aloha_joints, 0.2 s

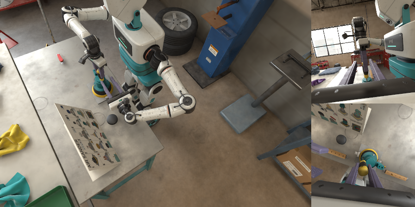R joints 106 3 -81 93 -73 98 -99, 351 62 241, 0 0 -100, 21 -98 0, 33. L joints 105 86 -118 113 5 65 -106, 354 177 307, -1 -100 6, -100 1 0, 48. Torso joints 395. Base. Camera 536 782 1203, -33 -34 -88, -82 57 8
[1.825, 1.507, -2.062, 1.974, 0.095, 1.142, -1.847, 0.37, 1.852, 0.044, -1.411, 1.622, -1.278, 1.718, -1.728, 0.26, 0.395, 0.000, 0.000, 0.000]

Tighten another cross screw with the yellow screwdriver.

[1.825, 1.507, -2.062, 1.974, 0.095, 1.141, -1.847, 0.37, 1.831, 0.039, -1.389, 1.620, -1.301, 1.743, -1.992, 0.00, 0.395, 0.000, 0.000, 0.000]
